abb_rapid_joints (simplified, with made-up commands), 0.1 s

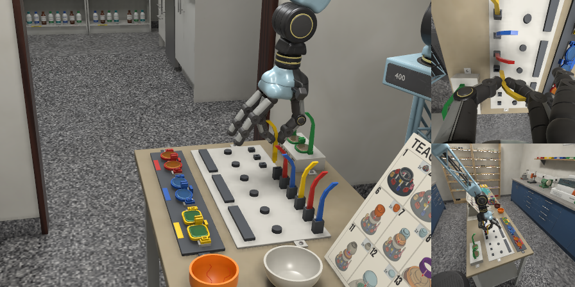R joints -8 28 -13 123 12 26 2, 612 -36 125, 7 -2 -100, 96 -28 7, 2, tips 0 -13 175, 30 105 171, 0 12 177, -30 106 171. Torso joints 584. Base. Camera 1350 908 630, -47 -78 -41, -86 50 3
MoveAbsJ [-7.5,28.2,-12.8,122.9,12.2,25.9,1.6], v10, fine, tool0;
g_MoveTo 1.5;
Set_thumb [0.0,-13.1,174.6];
Set_index [30.3,105.4,170.9];
Set_middle [0.0,11.8,176.8];
Set_ring [-30.3,105.9,171.0];
Set_torso [583.6];
Set_base [0.0,0.0,0.0];

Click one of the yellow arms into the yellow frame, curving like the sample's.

MoveAbsJ [-8.8,30.6,-13.0,116.7,10.5,29.5,4.9], v300, fine, tool0;
g_MoveTo 0.0;
Set_thumb [0.0,24.2,150.7];
Set_index [30.3,97.3,175.4];
Set_middle [0.0,-40.6,136.2];
Set_ring [-30.3,99.4,174.5];
